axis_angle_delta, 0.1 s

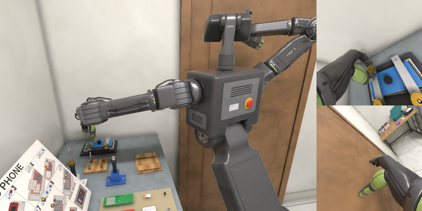R 216 -382 586, 82 -55 -14, -57 -80 -20, 96, tips 15 -12 123, 21 106 124, 4 106 125, -13 107 122, -28 104 102. L 539 489 59, -1 2 -100, -98 21 1, 31, tips 16 -24 124, 24 -69 125, 6 -70 125, -9 -40 59, -21 -39 54. Base. Camera -530 609 578, 84 -45 -32, -48 -88 -2

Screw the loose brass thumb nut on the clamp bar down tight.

right position: 0.0 0.0 0.0; rotation: 0.40 -0.91 0.14 0.1
left position: 0.0 -0.1 0.1; rotation: 0.00 0.00 1.00 15.0; gripper: 3.1; thumb: -0.1 0.1 0.0; index: 0.0 -0.1 0.1; middle: 0.0 0.0 0.0; ring: -0.1 0.1 0.2; little: 0.1 0.0 0.3
base: 0.0 0.0 0.0
